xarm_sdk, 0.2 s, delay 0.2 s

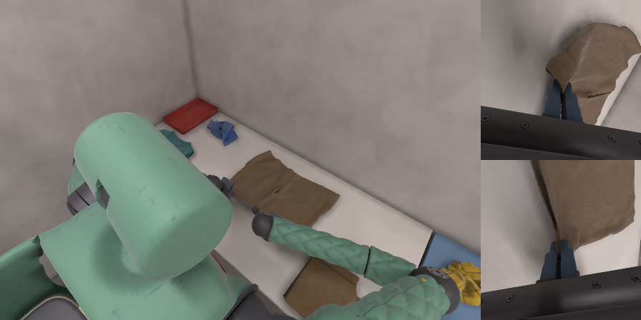R 540 24 108, 54 0 -84, 84 -1 54, 3. L 543 293 108, 54 0 -84, 84 0 54, 4. Base. Camera 19 -218 1124, 52 45 -73, 65 -76 0
right.set_servo_cartesian([540.4, 23.6, 108.4, 147.3, -0.1, 89.7])
right.set_gripper_position(24)
left.set_servo_cartesian([543.1, 292.7, 108.3, 147.3, -0.1, 89.7])
left.set_gripper_position(31)
base.move(0.0, 0.0, 0.0)

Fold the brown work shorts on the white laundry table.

right.set_servo_cartesian([465.1, 23.0, 55.9, 149.4, 0.4, 89.3])
right.set_gripper_position(0)
left.set_servo_cartesian([468.1, 294.7, 55.3, 149.4, 0.3, 89.8])
left.set_gripper_position(16)
